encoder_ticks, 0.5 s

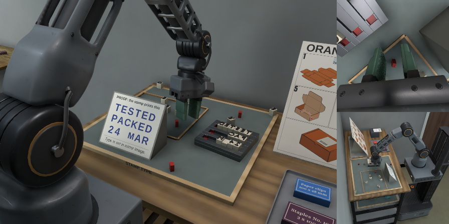R joints 3 34 100 -4 57 -62, 493 -32 82, -21 -5 -98, -86 48 16, 29. Torso joints 513. Base. Camera -141 -353 469, 75 45 -47, 52 -86 0
2080,2438,3187,2003,2700,1345,29,513,0,0,2048

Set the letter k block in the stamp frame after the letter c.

1893,2598,2951,1952,2987,1875,29,513,0,0,2048
